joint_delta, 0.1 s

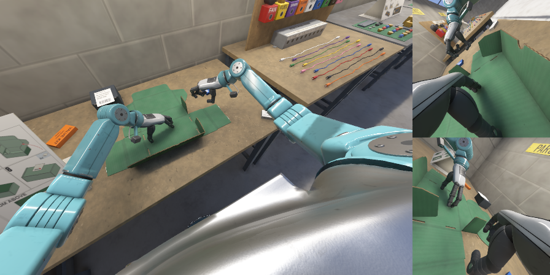R joints 48 34 -22 71 80 -64 -52, 621 -259 70, 18 22 -96, 58 76 28, 30, tips 16 16 107, 16 77 107, 6 44 74. L joints 58 5 -47 65 56 -65 -34, 567 -27 15, 2 -2 -100, -33 94 -2, 96, tips 16 9 122, 21 -106 124, 4 -106 125. Torso joints 260. Base. Head -28 56. Camera 147 -33 523, 49 -26 -83, -47 -88 0

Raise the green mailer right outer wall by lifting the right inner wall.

R482532513467528468439499t500500500i500500500m500500500 L494496496477498507491499t503500500i500500500m499498502 T499 B500500500
